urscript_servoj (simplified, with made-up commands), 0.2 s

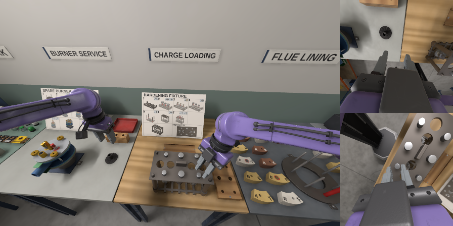R joints 130 52 62 127 -24 -84 -41, 337 -104 1049, -23 28 -93, 79 62 0, 26. L joints 159 57 27 114 -32 -96 58, 441 310 1066, 0 0 -100, -12 -99 0, 47. Torso joints 756. Base. Camera 135 6 1483, 77 5 -63, 7 -100 0
right: servoj([2.2701, 0.9091, 1.0826, 2.2196, -0.4188, -1.4660, -0.7243])
right: rq_move(184)
left: servoj([2.7725, 0.9981, 0.4774, 1.9971, -0.5618, -1.6705, 1.0037])
left: rq_move(128)
set_torso([0.756])
set_base([0.000, 0.000, 0.0000])

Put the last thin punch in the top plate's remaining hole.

right: servoj([2.3246, 0.9879, 1.0658, 2.1840, -0.3985, -1.6286, -0.7170])
left: servoj([2.7733, 0.9962, 0.4784, 1.9972, -0.5599, -1.6712, 1.0050])
set_base([0.000, 0.000, 0.0005])
